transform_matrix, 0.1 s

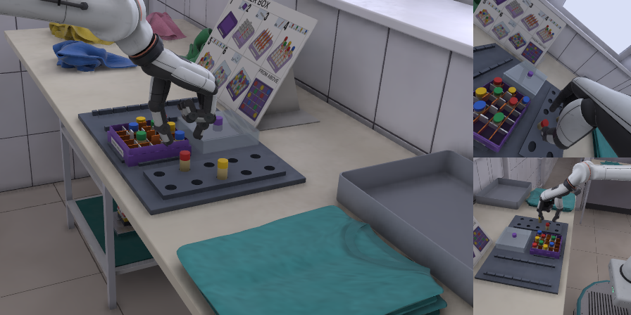R 598 -57 961, 3 2 -100, 100 1 3, 25, tips 21 34 176, 22 99 178, 9 62 106, -14 57 94, -30 56 84. Base. Camera 138 -1096 1460, 44 79 -43, 88 -47 5
matrix: -0.015 0.999 0.028 0.598 1.000 0.014 0.017 -0.057 0.016 0.029 -0.999 0.961; gripper: 0.025; thumb: 0.021 0.034 0.176; index: 0.022 0.099 0.178; middle: 0.009 0.062 0.106; ring: -0.014 0.057 0.094; little: -0.030 0.056 0.084
base: 0.000 0.000 0.000

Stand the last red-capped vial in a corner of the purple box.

matrix: -0.011 0.999 0.034 0.601 1.000 0.010 0.008 -0.064 0.008 0.034 -0.999 0.947; thumb: 0.021 0.033 0.176; index: 0.021 0.099 0.178; middle: 0.008 0.062 0.105; little: -0.029 0.056 0.085
